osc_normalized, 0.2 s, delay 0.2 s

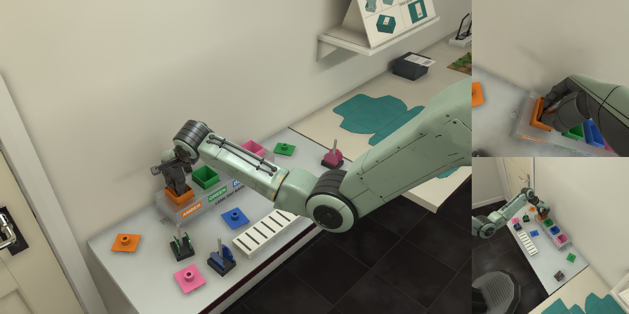R 738 123 101, -3 -1 -100, 96 -28 -2, 17, tips 22 44 149, 36 76 151, 13 84 151, -14 52 67. Base. Camera 34 570 843, 57 -54 -62, -71 -70 -4

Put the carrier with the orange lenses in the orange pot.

[-0.002, -0.002, 0.016, 0.000, 0.000, 0.000, 0.69, 0.000, 0.000, 0.000, -0.008, 0.024, -0.001, -0.001, -0.011, -0.003, 0.000, 0.000, 0.000, 0.000, 0.000, 0.000]
